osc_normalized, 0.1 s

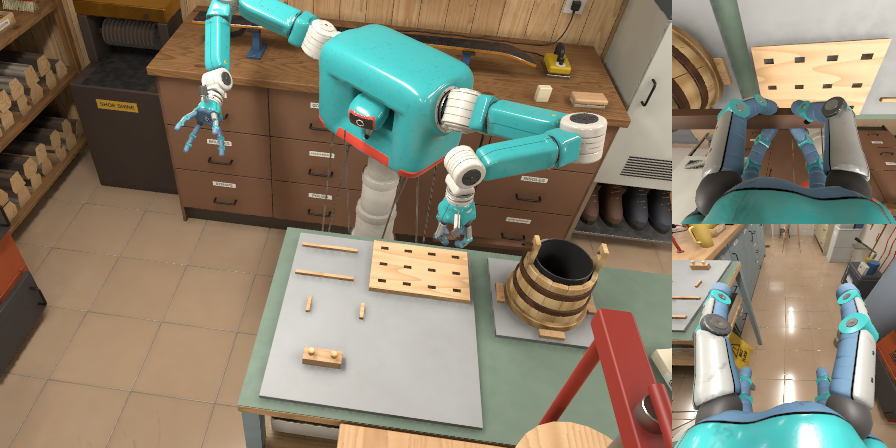R 522 -242 178, 72 60 -35, 27 -70 -66, 126, tips 0 -73 123, 73 0 123, 0 73 123, -73 0 123. L 298 465 180, -8 4 -100, 98 -17 -9, 26, tips 0 20 120, 19 0 121, 0 -19 121, -19 0 121. Base. Camera 1152 890 1060, -53 -50 -69, -72 69 5

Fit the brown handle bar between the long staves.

[0.000, 0.000, 0.000, 0.000, 0.000, 0.000, -1.00, 0.000, 0.000, 0.000, 0.000, 0.000, 0.000, 0.000, 0.000, 0.000, 0.000, 0.000, 0.000, -0.012, 0.010, -0.007, 0.000, 0.000, 0.000, 0.83, 0.000, 0.000, 0.000, 0.000, 0.000, 0.000, 0.000, 0.000, 0.000, 0.001, -0.006, 0.000, 0.000, 0.000, 0.000]
